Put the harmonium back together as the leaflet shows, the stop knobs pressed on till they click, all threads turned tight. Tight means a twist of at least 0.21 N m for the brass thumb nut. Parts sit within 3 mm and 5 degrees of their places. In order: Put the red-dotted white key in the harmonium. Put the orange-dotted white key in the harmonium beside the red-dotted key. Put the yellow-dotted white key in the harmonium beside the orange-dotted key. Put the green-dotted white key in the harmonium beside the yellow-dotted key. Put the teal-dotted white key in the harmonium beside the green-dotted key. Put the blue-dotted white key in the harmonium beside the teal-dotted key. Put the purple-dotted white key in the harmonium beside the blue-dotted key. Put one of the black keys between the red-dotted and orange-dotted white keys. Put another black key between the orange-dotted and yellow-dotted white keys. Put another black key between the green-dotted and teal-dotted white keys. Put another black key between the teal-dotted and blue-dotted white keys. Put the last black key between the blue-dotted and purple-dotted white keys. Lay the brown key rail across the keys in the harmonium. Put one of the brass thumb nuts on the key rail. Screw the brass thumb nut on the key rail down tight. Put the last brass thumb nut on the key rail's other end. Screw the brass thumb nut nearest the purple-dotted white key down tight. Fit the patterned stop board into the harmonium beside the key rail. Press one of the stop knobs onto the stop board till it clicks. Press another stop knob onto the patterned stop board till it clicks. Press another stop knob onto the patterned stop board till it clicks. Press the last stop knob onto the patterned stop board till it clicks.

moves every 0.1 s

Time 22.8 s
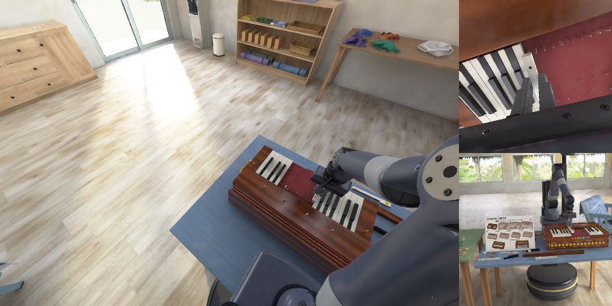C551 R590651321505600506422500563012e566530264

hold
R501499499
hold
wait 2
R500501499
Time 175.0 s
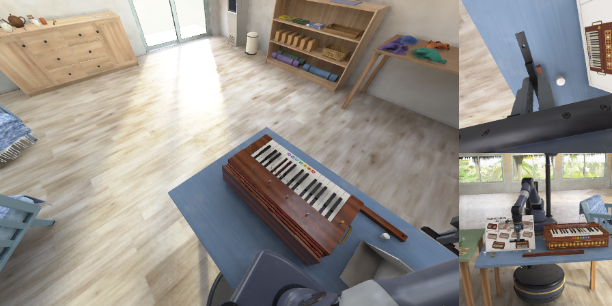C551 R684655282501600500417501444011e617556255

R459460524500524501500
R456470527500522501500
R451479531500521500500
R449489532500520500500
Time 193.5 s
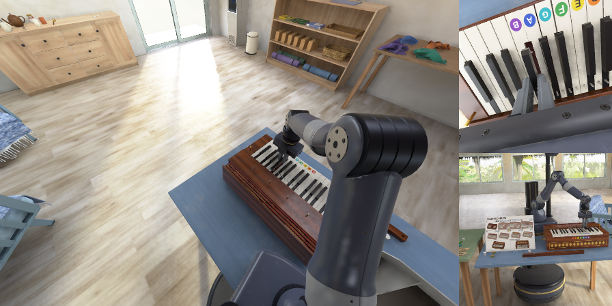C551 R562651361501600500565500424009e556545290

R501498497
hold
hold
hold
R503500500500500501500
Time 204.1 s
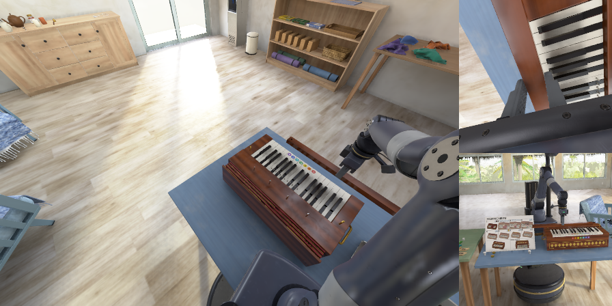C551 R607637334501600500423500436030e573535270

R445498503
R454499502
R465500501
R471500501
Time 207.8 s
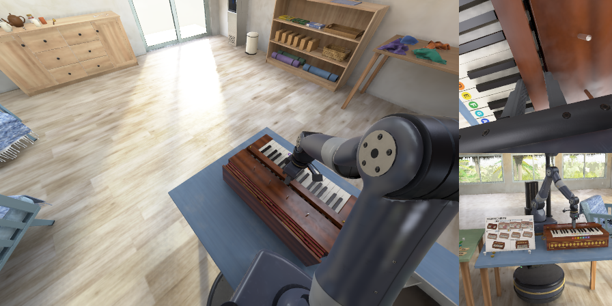C551 R566655337500600500424499436030e558536277

hold
hold
R501501499500500500516
hold
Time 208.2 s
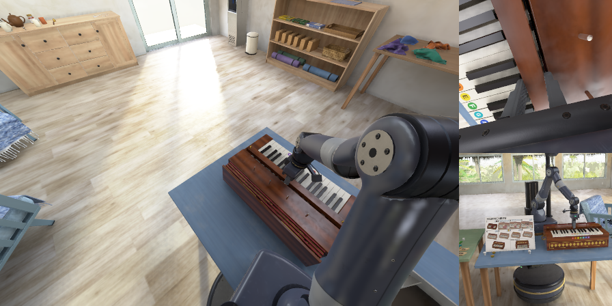C551 R566655337500600500424500436032e558536278

R500500499
hold
R500497499
R501489499
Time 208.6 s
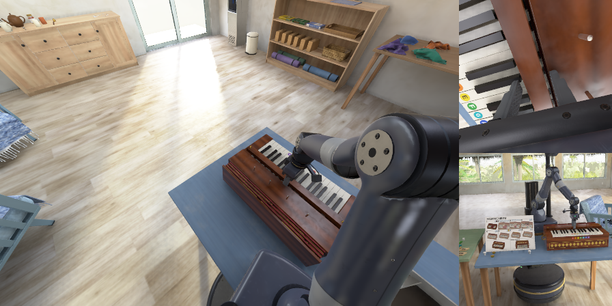C551 R566655337500600499424500436046e558536278

R501481498
R502477497501501500500
R505477495501502500500
R512485490500503500500
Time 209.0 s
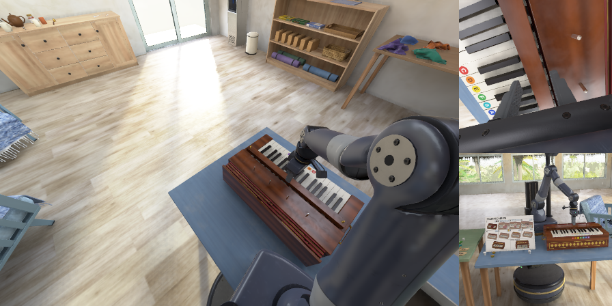C551 R567646336500600500423500437046e558533272

R518494485499503500500
R521497483500504500500
R521498484500504500500
R521499483500504500500
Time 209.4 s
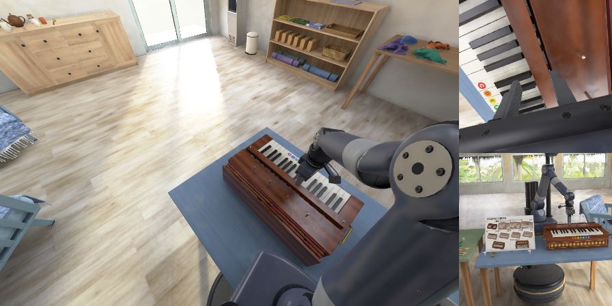C551 R576645330500600500419500441046e561531267

R520499484500504500500
R520499484500504500500
R522499483500504499500
R525500480500504499500
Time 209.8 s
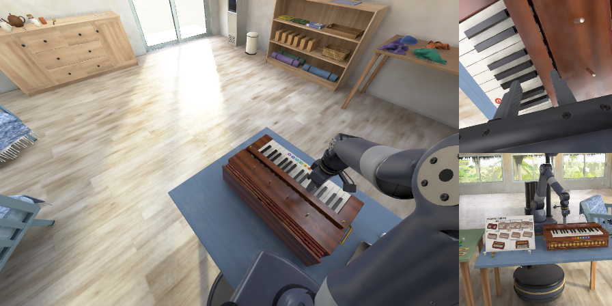C551 R585644323500600500416500446046e563529263

R529500477500505500500
R538500470500507500500
R544499465500508500500
R547499462500508500500
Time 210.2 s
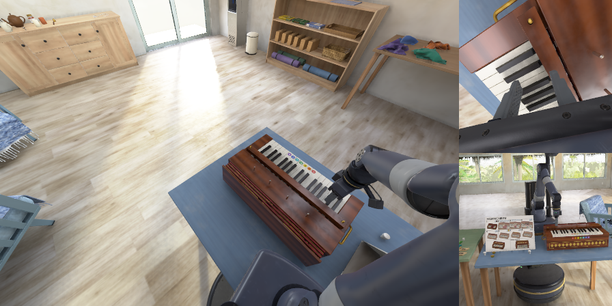C551 R600645311499600501411500455046e568528257

R549500462499509499500
R551500461499509499500
R550500461500509499500
R551499460500509499500
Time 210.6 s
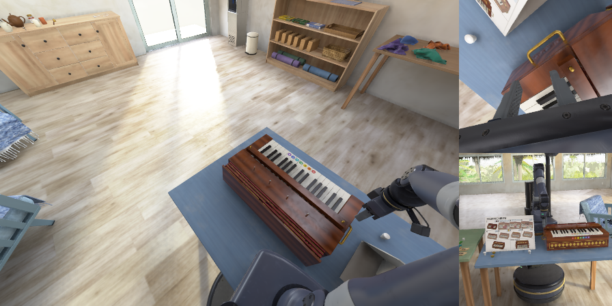C551 R622645294500600501406500467046e576528252

R550500461499509500500
R550500462499509500500
R549500461500509499500
R550499460500509499500
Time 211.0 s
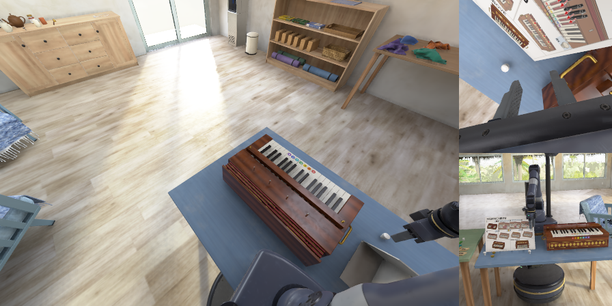C551 R643645278500600501402500480046e586531247

R550499461499509499500
R550500461499510499500
R550500461500510500500
R550501461500509500500
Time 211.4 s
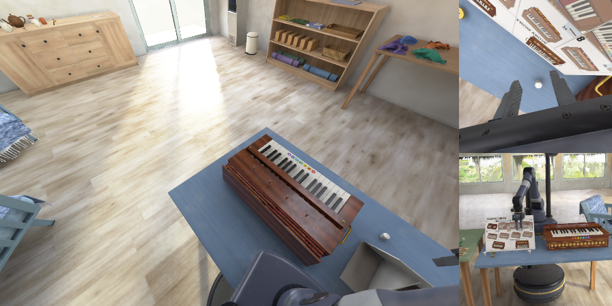C551 R664645261499600501400500494046e598536242

R550504462499509499500
R547510464499510499500
R545517465500511500500
R540528469500512500500
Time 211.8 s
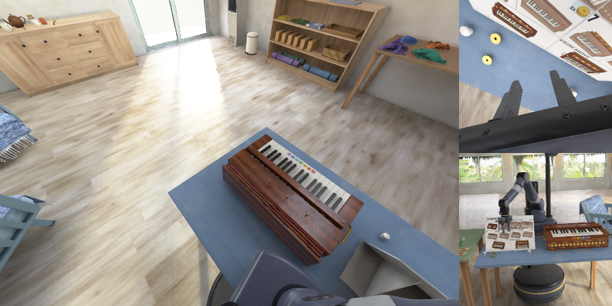C551 R685649245499600501400499509046e613547236

R535536473500512499500
R529542478499511499500
R523543483499510499500
R518538487500509499500
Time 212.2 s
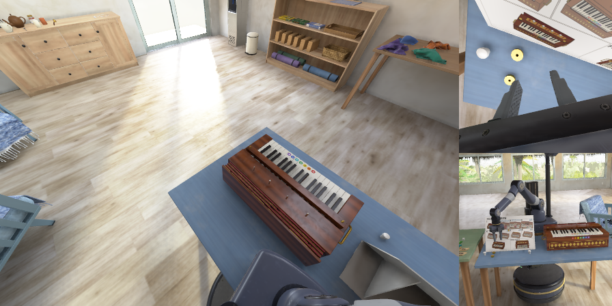C551 R698666235499600500403499526046e627563232

R513529490500507499500
R509522493500505499500
R506516496500503499500
R502508498
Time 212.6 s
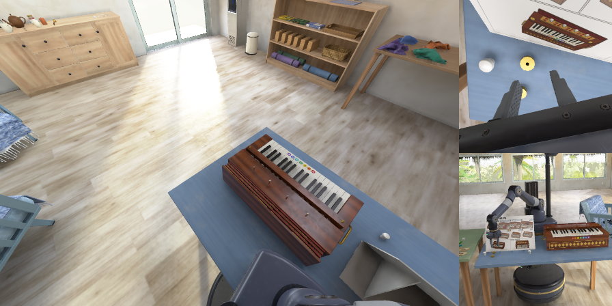C551 R703677232500600501406500534046e632572230

R500502500
hold
hold
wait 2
R498499501
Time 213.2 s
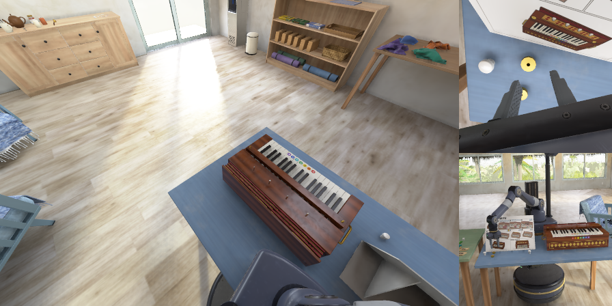C551 R703678232500600500406500534046e632572230

hold
hold
R499500499
R500507495
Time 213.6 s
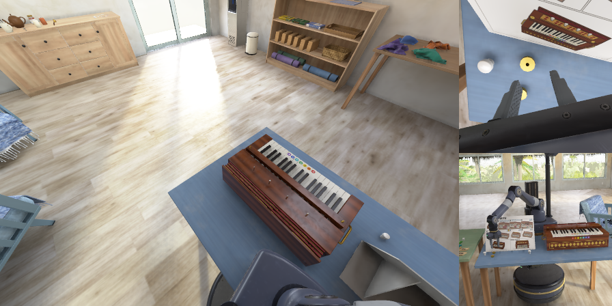C551 R703678232500600500406500534046e632572230

R502514491
R503520490500501500500
R502523491
R500522494
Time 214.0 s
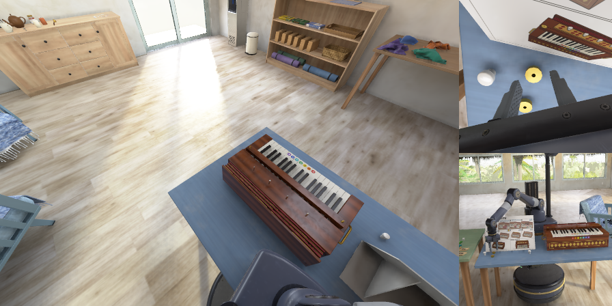C551 R704686228500600500406500535046e635578228

R499517498
R499509500
hold
hold
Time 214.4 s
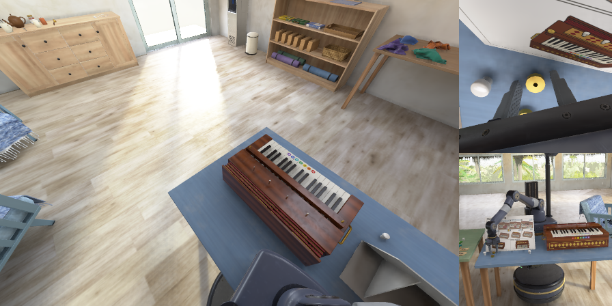C551 R704691227500600500406500535046e636581228

R499499500500500500460
R499499500500500500460
R499499500500500500460
R499499500500500500467
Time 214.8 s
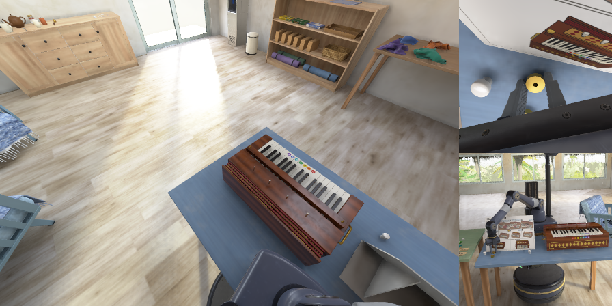C551 R704691227500600500406500535027e636581228

hold
hold
R499497500
R499489500
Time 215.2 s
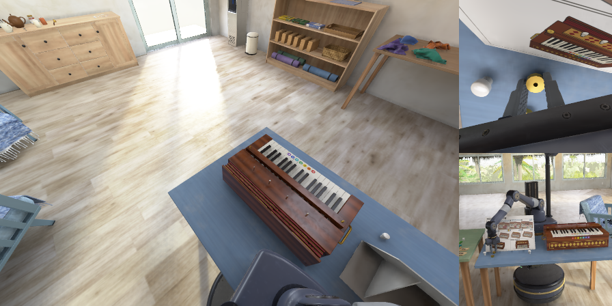C551 R704690227500600500406500535026e636581228

R499480500500499500500
R496472502500496500500
R492468505500491500500
R486463508500485500500
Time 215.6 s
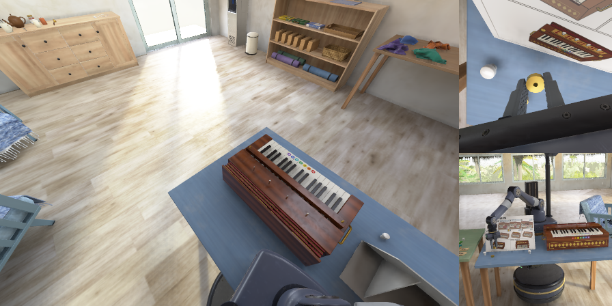C551 R702678229500600500403500525026e633573229

R481460511499479500500
R476453514499472500500
R472448517500468501500
R469446518500466501500
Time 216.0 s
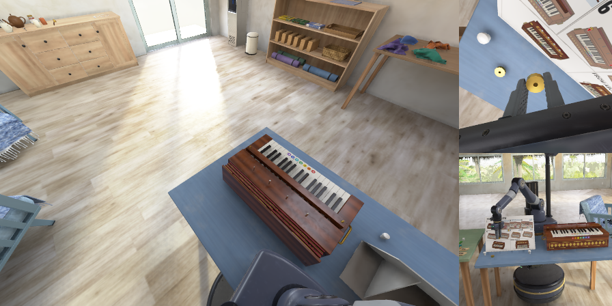C551 R692658235500600500401500483026e622556232

R467449520500466500500
R462454524500466500500
R456461527500466501500
R450472530500467501500
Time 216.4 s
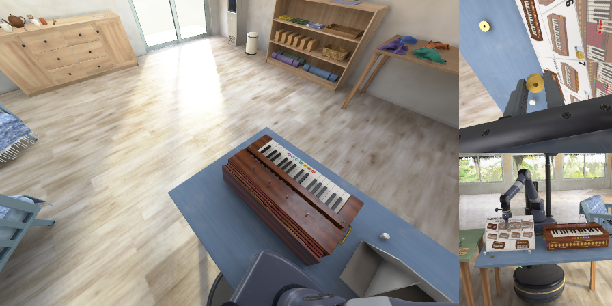C551 R675639246501600500423500437026e604539236

R447482532500469501500
R446491533500473501500
R446497534500475501500
R445500534500475501500
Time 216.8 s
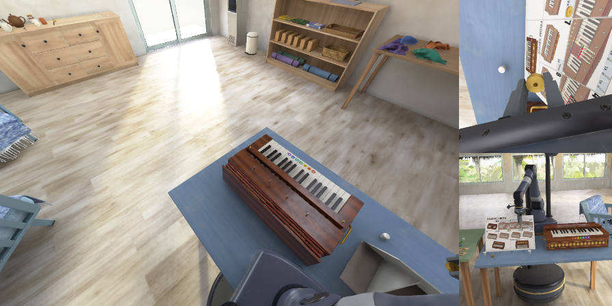C551 R651636260500600499455499411026e586530239

R445501534501475501500
R446501534501476501500
R447500533500476501500
R454500529500479500500
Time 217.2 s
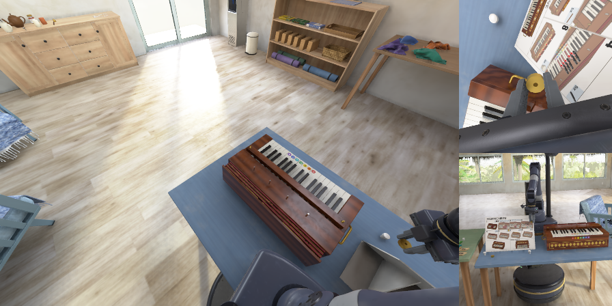C551 R628636274500600499490499401026e572525241

R460500525501482500500
R466500521501485501500
R471501518500487501500
R473502517500488501500
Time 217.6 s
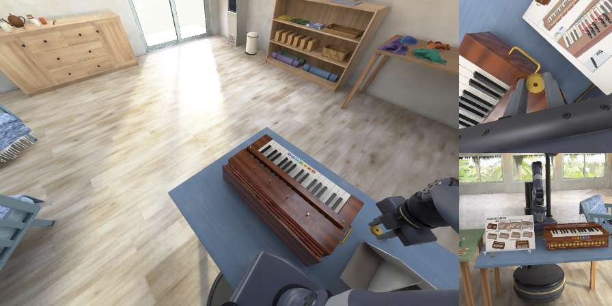C551 R614636283500600499512499401026e565524241

R474502517500488501500
R474503516501487500500
R475505516501486500500
R478511513500486501500
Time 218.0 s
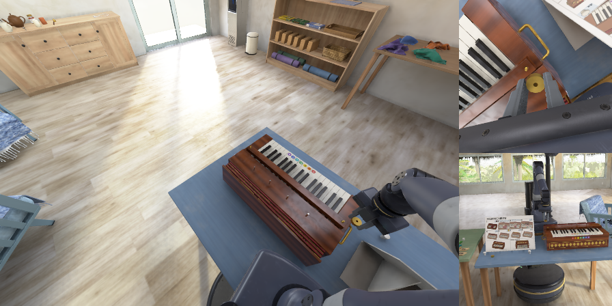C551 R603638290500600499532499405026e562523241

R483518511500487501500
R490521506500491501500
R496519502501496500500
R499511500
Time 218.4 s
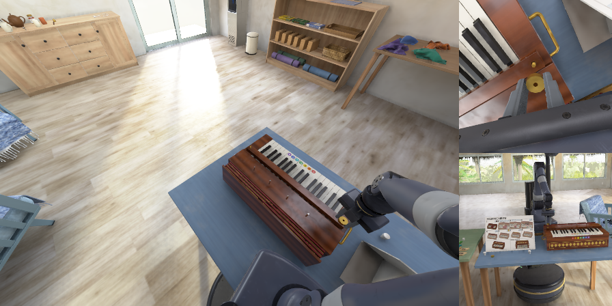C551 R599647292500600500542500409026e565525247

R500503500500500500500
hold
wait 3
R500500499
R501500499
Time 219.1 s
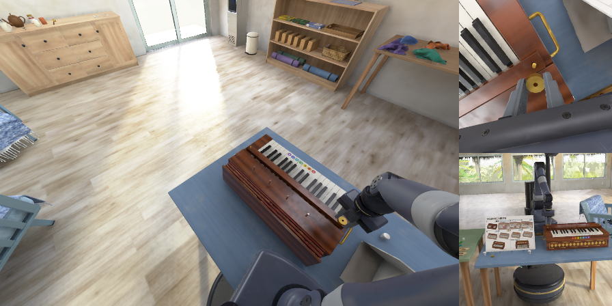C551 R599647292500600499542499409026e565525248

R501500499
R501500499
hold
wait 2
R502500500
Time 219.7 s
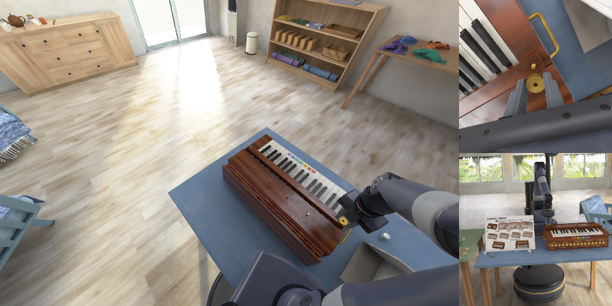C551 R599647292500600499542499409026e565525248

R504500501
R506500501
R506500501
R506501502
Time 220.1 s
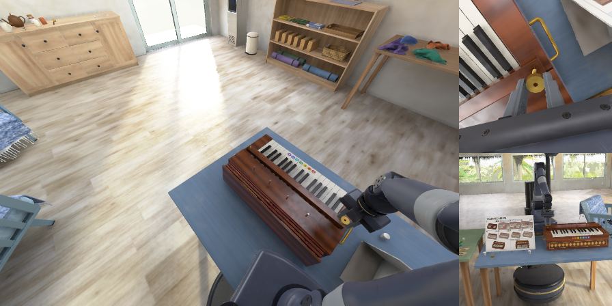C551 R602647293500600499542499409026e567525249

R506501502501500500500
R505501501
R503502500
R501504500
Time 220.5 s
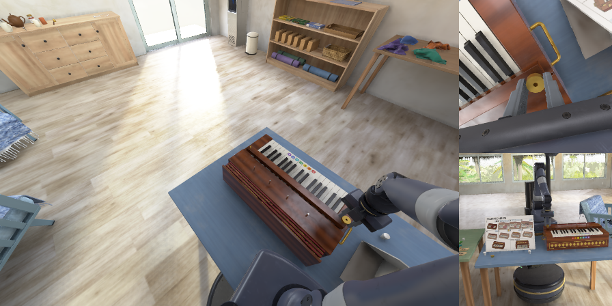C551 R604648293500600500542500409026e568526250

R500504500
R500504499
R500505499
R500505499
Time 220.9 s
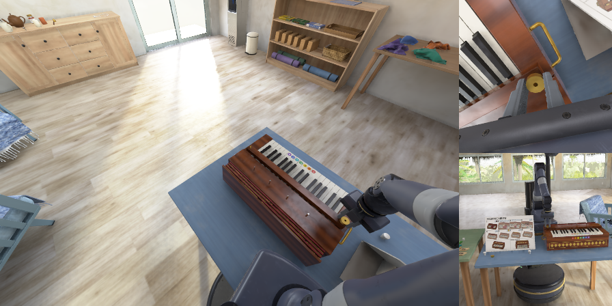C551 R604651293500600500542500409026e569526251

R500505500
R500506499
R500500500
hold
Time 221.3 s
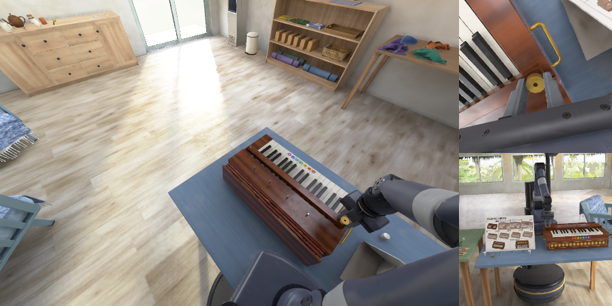C551 R604651293500600500542500409026e570527252

hold
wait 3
R500499499500522500500
R500499499500544500500
R500499499500551500500
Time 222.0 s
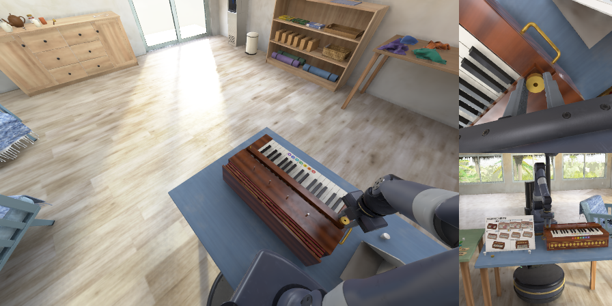C551 R604651293500600500511500401026e570527252

R500499499500552500500
R500499500500553500500
R500499500500553500500
R500499500500553500500
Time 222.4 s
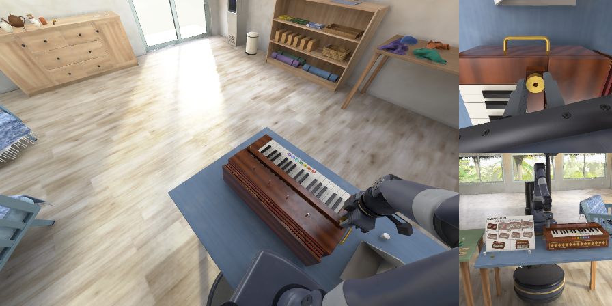C551 R604651293500600500438500422026e570527252

R500499500500553500500
R500499500500553500500
R500499500500553500500
R500499500500553500500
